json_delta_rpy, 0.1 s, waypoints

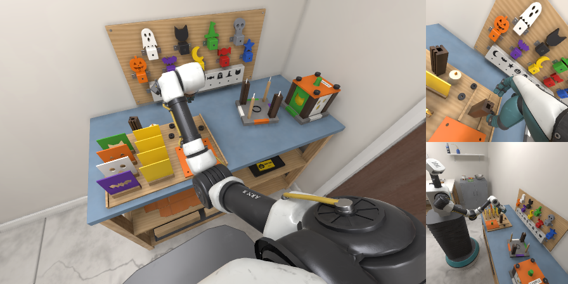R 611 -204 180, 0 0 -100, 99 -13 0, 51, tips 15 14 125, 23 79 126, 6 79 126, -10 40 66, -21 39 60. Base. Head -29 49. Camera 79 -39 642, 55 -31 -77, -48 -88 2

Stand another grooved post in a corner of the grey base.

{"arm": {"position": {"x": 1.0, "y": 1.8, "z": -12.0}, "rotation": {"roll": 0.1, "pitch": 0.0, "yaw": 0.0}, "thumb": {"thumb_x": 0.1, "thumb_y": -0.3, "thumb_z": 0.0}, "index": {"index_x": 0.0, "index_y": -0.4, "index_z": 0.1}, "middle": {"middle_x": 0.0, "middle_y": 0.2, "middle_z": 0.0}, "ring": {"ring_x": 0.0, "ring_y": 0.1, "ring_z": -0.3}, "little": {"little_x": 0.3, "little_y": 0.0, "little_z": 0.1}}, "base": {"forward": 0.3, "left": 0.1, "turn_left": 0.0}, "head": {"pan": -0.1, "tilt": -0.2}}
